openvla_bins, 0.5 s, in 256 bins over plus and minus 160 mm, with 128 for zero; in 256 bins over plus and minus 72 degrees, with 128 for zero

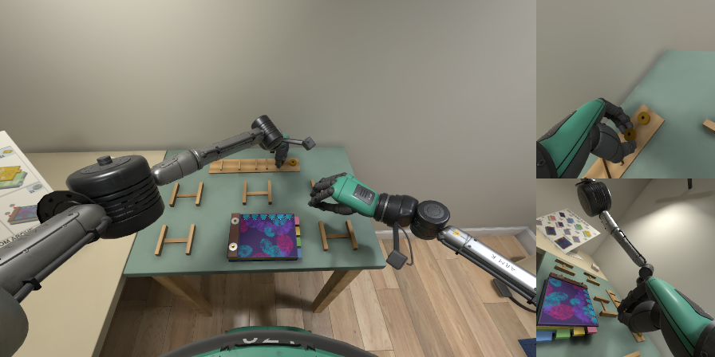R 112 57 543, -54 23 81, -66 -71 -24, 0, tips 15 41 124, 22 51 125, 4 50 125, -13 51 122, -27 53 109. L 39 -59 753, -1 64 77, -28 74 -62, 17, tips 16 -28 125, 24 -61 125, 7 -59 126, -9 -40 58, -21 -41 53. Base. Head 0 48. Camera 565, 0 -64 -77

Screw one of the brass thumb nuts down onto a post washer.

128 128 128 128 128 128 0 128 128 128 128 128 128 128 128 128 128 128 128 128 128 128 116 117 87 128 123 122 5 127 132 129 128 127 128 128 128 128 128 126 126 128 127 127 128 128 128 128 128
